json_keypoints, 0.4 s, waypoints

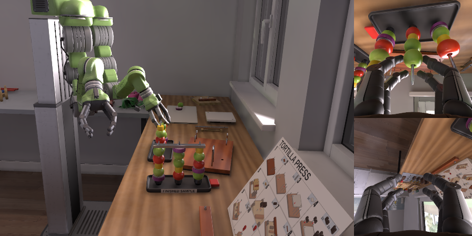R 273 -610 247, 26 -64 -72, 93 38 0, 44, tips 18 -30 147, 18 30 147, -18 30 146, -18 -30 147. L 464 -199 145, 52 -7 -85, 15 99 1, 36, tips 19 26 147, 18 -26 146, -18 -17 144, -18 17 144. Base. Camera 537 -1549 585, -1 96 -29, 100 2 2
{"right": {"points": [242.4, -532.6, 333.5, 243.7, -621.6, 246.9, 303.1, -597.5, 246.7], "thumb": [18.1, -30.2, 146.7], "index": [18.4, 30.0, 146.7], "middle": [-18.4, 29.6, 146.4], "ring": [-18.4, -30.1, 146.9]}, "left": {"points": [401.3, -190.3, 247.1, 468.4, -171.4, 145.5, 460.1, -226.9, 145.1], "thumb": [18.5, 25.8, 146.9], "index": [18.4, -26.3, 146.3], "middle": [-18.4, -17.0, 144.3], "ring": [-18.4, 17.1, 144.4]}, "base": [0.0, 0.0, 0.000]}

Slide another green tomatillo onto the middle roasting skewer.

{"right": {"points": [242.4, -532.3, 333.5, 243.6, -621.5, 247.0, 303.2, -597.3, 246.8], "thumb": [18.1, -30.2, 146.6], "index": [18.4, 29.5, 146.6], "middle": [-18.4, 29.6, 146.3], "ring": [-18.4, -30.1, 146.8]}, "left": {"points": [401.3, -190.4, 245.9, 468.9, -168.6, 144.3, 459.7, -229.8, 143.9], "thumb": [18.5, 28.9, 147.3], "index": [18.4, -29.6, 146.6], "middle": [-18.4, -19.5, 144.3], "ring": [-18.4, 20.8, 144.4]}}
